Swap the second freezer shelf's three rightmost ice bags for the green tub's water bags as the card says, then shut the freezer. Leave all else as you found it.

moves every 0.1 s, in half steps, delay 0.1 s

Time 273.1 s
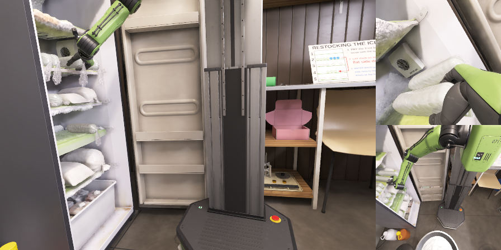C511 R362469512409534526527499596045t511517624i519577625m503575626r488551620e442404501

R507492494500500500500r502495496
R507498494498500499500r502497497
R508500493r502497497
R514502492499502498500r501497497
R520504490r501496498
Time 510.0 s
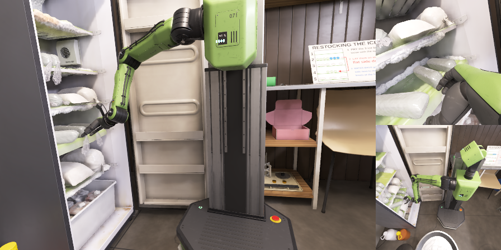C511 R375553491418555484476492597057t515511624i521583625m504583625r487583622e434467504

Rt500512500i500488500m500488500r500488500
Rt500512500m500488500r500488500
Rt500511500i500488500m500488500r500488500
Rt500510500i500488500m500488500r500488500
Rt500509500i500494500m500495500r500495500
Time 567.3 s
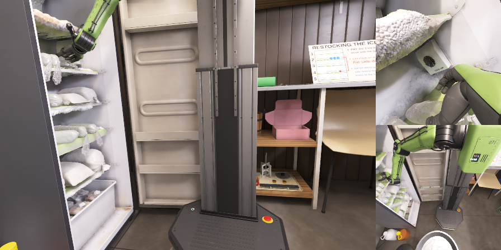C511 R350458514405532507503488599059t515510624i521584625m504584625r487584622e428386502

R589490476
R596494474500502502500
R595494474502506501500
R589494476502510501500
R577494479502510500500
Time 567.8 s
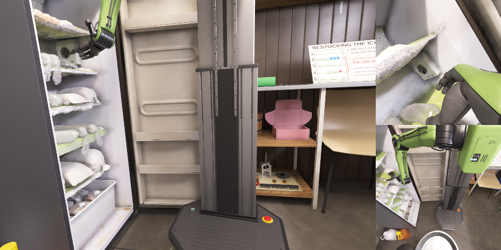C511 R373456508405530508505487599059t515510624i521584625m504584625r487584622e430384506

R546496486
R517498494
hold
hold
hold
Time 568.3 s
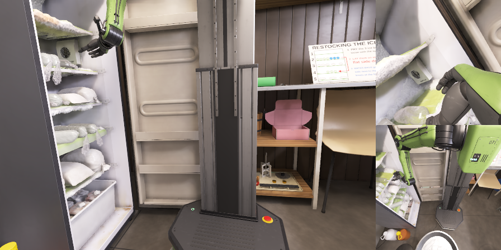C511 R382455506405530512508486599059t515510624i521584625m504584625r487584622e431385507

R531516490477506508500r500498500
R562534482454514514500t500506500i500497500m500499500
R585546477438522518500t500502500i500498500m500498500
R592550473435528519500t500507500i500496500
R596552470435532519500t500499500i500499500
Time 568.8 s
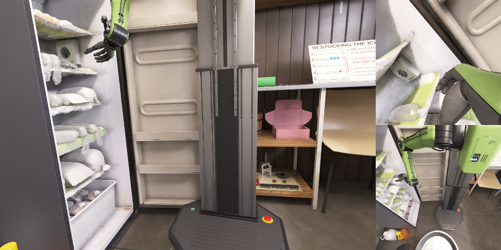C511 R397463502404525515521526594053t515513624i521581625m504582625r487582622e439391512

R595552468434536517500
R595550466436538516500i500501500
R595550466438542516500
R596548465440546517500
R596546465444550514500
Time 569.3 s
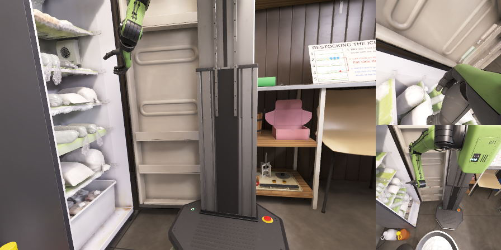C511 R419475495409524533539571558054t515512624i521581625m504582625r487582622e454403516

R598546463448552513500
R598546463450556513500
R598544463452558512500
R598542463455560511500
R597542461461562510500
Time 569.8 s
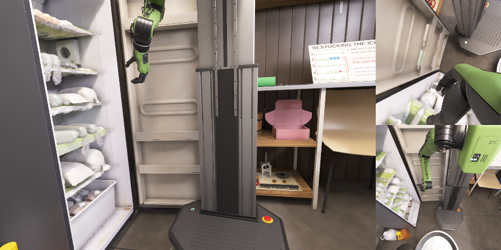C511 R445487487429536560543590498054t515512624i521581625m504582625r487582622e472413517

R595540462465564509500
R596540463468564506500
R596538463470566505500
R596538463474568504500
R596536463478568503500
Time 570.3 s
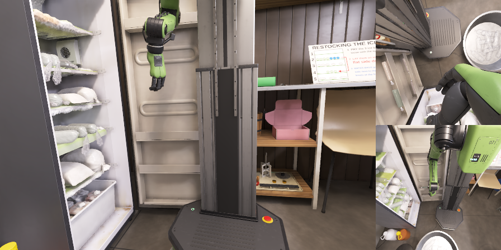C511 R473499478472554579519584449054t515512624i521581625m504582625r487582622e491420515

R596536463482570502500
R594534464486568501500
R586532466490564501500
R573526471492554500500
R546516484496532499500
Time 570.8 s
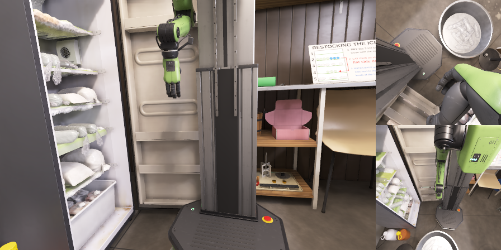C511 R495507470514563577487578439054t515512624i521581625m504582625r487582622e507423510

R519506495
hold
R500500500500500500500
hold
hold
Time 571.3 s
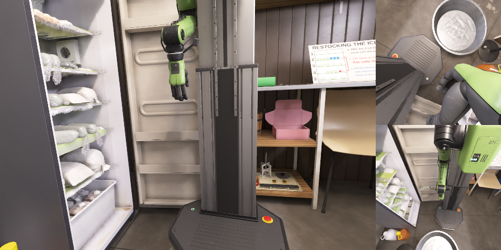C511 R500508469521564574481577439054t515512624i521581625m504582625r487582622e509423509

B500500497
B500500493
B500500487
B499500482
B499500476
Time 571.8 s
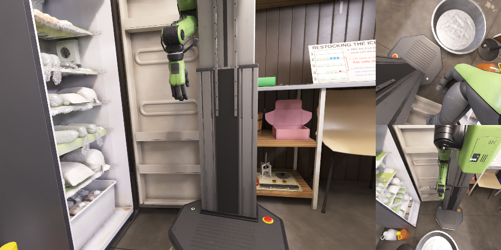C511 R500508470524564573479577440054t515512624i521581625m504582625r487582622e511423510

B499500471
B500500466
B499500461
B499500456
B499500451
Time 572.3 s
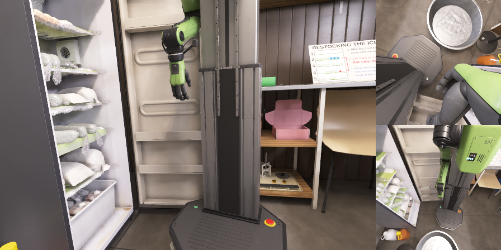C511 R502508475533564570472577443054t515512624i521581625m504582625r487582622e518423514

B499500447
B498500443
B498500439
B499500435
B499500431
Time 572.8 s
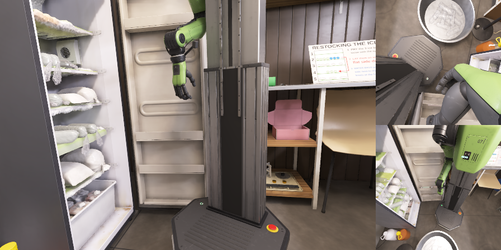C511 R507508483547564561461577450054t515512624i521581625m504582625r487582622e530423518

B498500427
B498500424
B498500421
B498500419
B498500417
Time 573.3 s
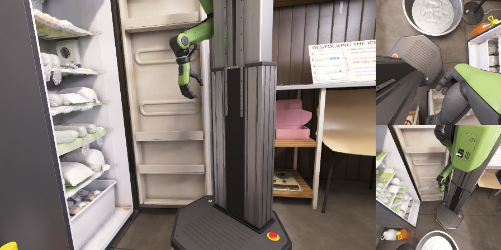C511 R517508492563564544447577464054t515512624i521581625m504582625r487582622e548423518

B498500415
B498500412
B498500411
B498500410
B498500410
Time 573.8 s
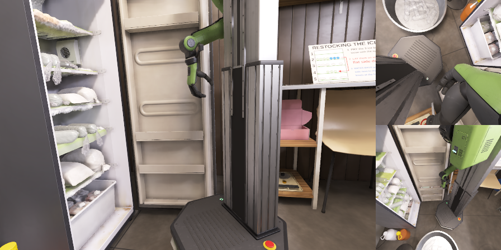C511 R528508498573564525439577481054t515512624i521581625m504582625r487582622e567423514

B498500409
B498500408
B497500408
B497500409
B498500410
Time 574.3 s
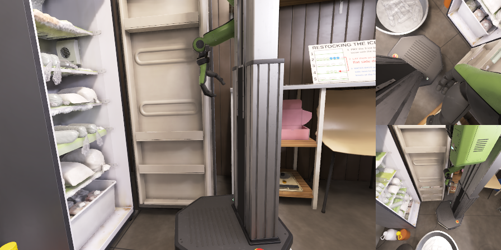C511 R542508500577564500436577501054t515512624i521581625m504582625r487582622e584423502

B498500411
B498500412
B498500415
B498500417
B498500419
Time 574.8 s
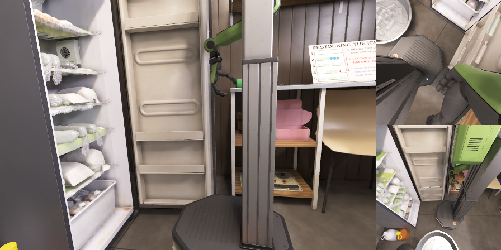C511 R555508498573564476440577521054t515512624i521581625m504582625r487582622e596423487

B498500422
B498500425
B498500428
B498500431
B498500436
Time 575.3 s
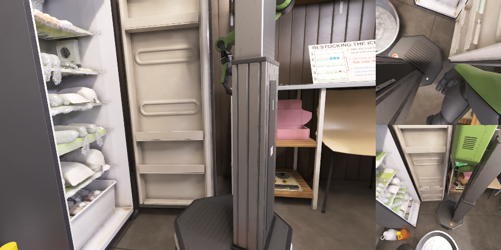C511 R567508492563564456448577537054t515512624i521581625m504582625r487582622e602423472

B498500440
B499500444
B499500449
B499500453
B499500458
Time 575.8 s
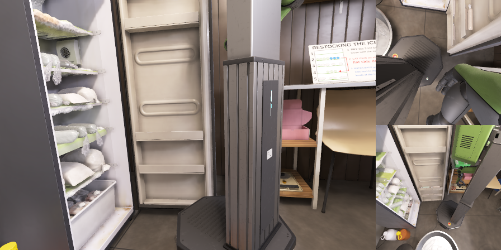C511 R573508487555564446456577546054t515512624i521581625m504582625r487582622e604423460

B499500462
B499500467
B499500473
B499500478
B499500484
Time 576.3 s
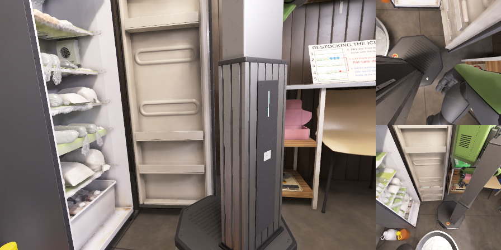C511 R576508484548564440461577550054t515512624i521581625m504582625r487582622e604423453

B500500489
B500500494
hold
hold
R503498505501500498500
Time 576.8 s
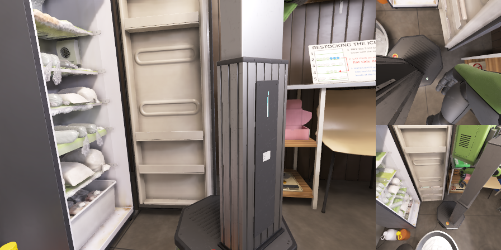C511 R577508483547564439462577551054t515512624i521581625m504582625r487582622e604423451

R517494532502504491500
R533488564505508481500
R544484588509512474500
R550482596511514470500
R551480599513518469500
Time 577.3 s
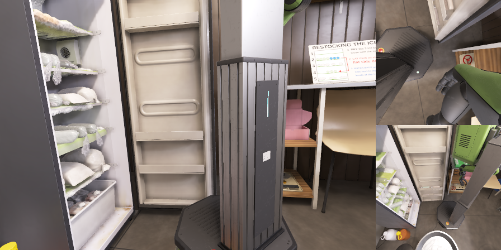C511 R585505499552559439479579558054t515512624i521581625m504582625r487582622e610428465

R551478599514520467500
R552476600517522467500
R555476600520522467500
R555474600521524468500
R553474599522528467500
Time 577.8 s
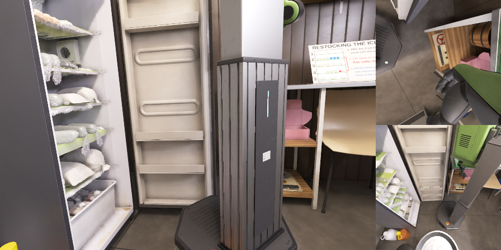C511 R599498527556553436518567572054t515512624i521581625m504582625r487582622e616431488

R553472599525530466500
R553470599527530468500
R553470599530532470500
R553470599531534471500
R553468599531536471500
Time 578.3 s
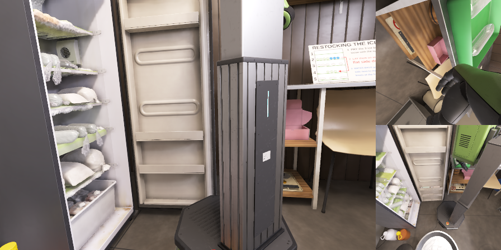C511 R611492550551555434552541575054t515512624i521581625m504582625r487582622e617430510

R552468597532536474500
R552470595532538477500
R550472593532540477500
R548472589532542480500
R545474587532542483500
